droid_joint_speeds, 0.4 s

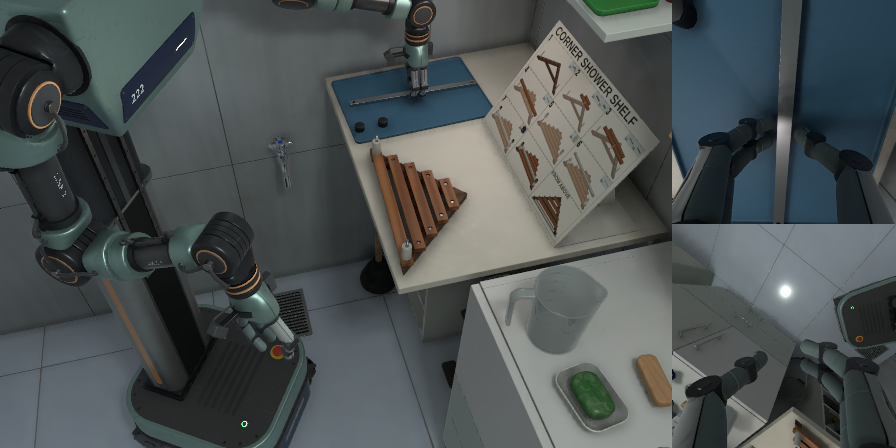R joints -10 2 127 -1 -103 -161, 398 -253 165, 24 -5 -97, -92 32 -25, 36, tips 0 -27 145, 12 26 147, -12 26 147. L joints 14 45 43 47 -71 -91, 389 641 23, 0 -1 -100, -53 85 -1, 21, tips 0 20 146, 12 -18 147, -12 -19 147. Torso joints 905. Base. Camera 721 -722 1098, -26 60 -75, 94 34 -5

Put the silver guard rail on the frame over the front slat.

[0.00, 0.00, 0.00, 0.00, 0.00, 0.00, 0.71, 0.000, 0.000, 0.000, 0.000, 0.000, 0.000, 0.000, 0.000, 0.000, 0.02, -0.01, -0.03, -0.02, 0.01, -0.01, 0.83, 0.000, 0.000, 0.000, 0.000, 0.000, 0.000, 0.000, 0.000, 0.000, 0.000, 0.000, 0.000, 0.000]
